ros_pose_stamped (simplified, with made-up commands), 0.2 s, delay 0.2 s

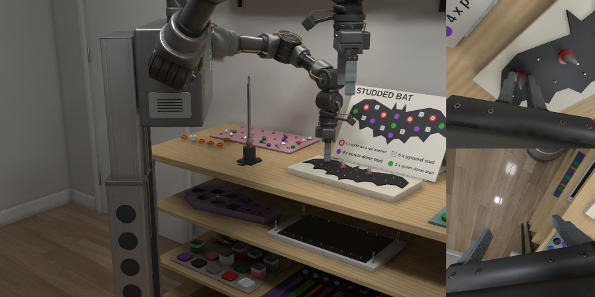R 477 -416 449, 0 0 -100, 0 100 0, 110. L 534 308 46, 0 0 -100, -8 -100 0, 21. Base. Camera 286 -1647 679, -6 95 -29, 100 6 -2
right_pose: {position: {x: 0.4769, y: -0.4162, z: 0.4495}, orientation: {x: 0.000, y: -1.000, z: 0.000, w: 0.000}}
right_gripper: {position: 0.1100}
left_pose: {position: {x: 0.5342, y: 0.3079, z: 0.0458}, orientation: {x: 0.999, y: -0.040, z: 0.000, w: 0.002}}
left_gripper: {position: 0.0211}
base: {forward: 0.0000, left: 0.0000, turn_left: 0.000}

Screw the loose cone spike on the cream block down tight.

right_pose: {position: {x: 0.4769, y: -0.4158, z: 0.4500}, orientation: {x: 0.000, y: -1.000, z: 0.000, w: 0.000}}
left_pose: {position: {x: 0.5342, y: 0.3080, z: 0.0455}, orientation: {x: 0.928, y: 0.373, z: 0.000, w: 0.000}}
